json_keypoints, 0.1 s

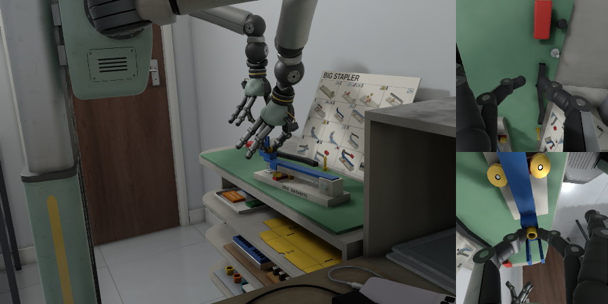R 454 56 884, -13 35 -93, -98 -20 7, 10, tips 0 -16 144, 23 79 145, 0 13 146, -23 88 141. L 524 346 906, -1 0 -100, 98 19 -1, 18, tips 0 19 145, 23 -99 133, 0 -17 146, -23 -95 135. Base. Camera 30 -1125 1203, 24 94 -25, 96 -26 -6
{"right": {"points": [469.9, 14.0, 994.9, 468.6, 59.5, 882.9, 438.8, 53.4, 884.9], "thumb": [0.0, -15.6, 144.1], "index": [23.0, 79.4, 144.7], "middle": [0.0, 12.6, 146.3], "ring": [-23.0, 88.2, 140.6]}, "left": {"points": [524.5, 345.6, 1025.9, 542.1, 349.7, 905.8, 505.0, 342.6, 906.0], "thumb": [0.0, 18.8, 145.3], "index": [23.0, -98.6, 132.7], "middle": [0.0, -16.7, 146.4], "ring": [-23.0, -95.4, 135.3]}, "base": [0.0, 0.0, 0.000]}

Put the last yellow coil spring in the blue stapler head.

{"right": {"points": [470.0, 14.1, 994.7, 463.6, 58.6, 883.0, 444.1, 54.6, 884.3], "thumb": [0.0, -12.6, 143.2], "index": [23.0, 80.4, 143.7], "middle": [0.0, 7.6, 144.3], "ring": [-23.0, 90.2, 139.6]}, "left": {"points": [524.9, 345.9, 1025.7, 542.5, 350.0, 905.5, 505.4, 342.9, 905.8], "thumb": [0.0, 18.7, 145.4], "index": [23.0, -102.7, 128.7], "middle": [0.0, -17.2, 146.7], "ring": [-23.0, -100.3, 130.9]}, "base": [0.1, -0.1, -0.001]}
